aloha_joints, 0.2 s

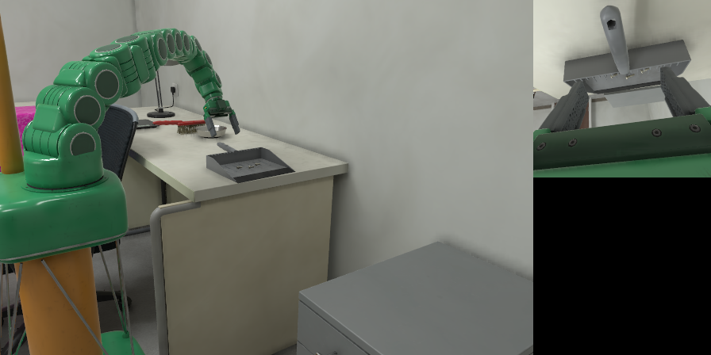R joints -25 24 -12 6 -18 36 133, 676 375 860, 3 -58 -81, 100 5 0, 94. Camera -97 -1087 1188, 53 80 -30, 84 -55 1
[-0.434, 0.422, -0.218, 0.103, -0.319, 0.623, 2.314, 1.00]

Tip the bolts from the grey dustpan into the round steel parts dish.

[-0.469, 0.423, -0.195, 0.109, -0.330, 0.617, 2.322, 1.00]
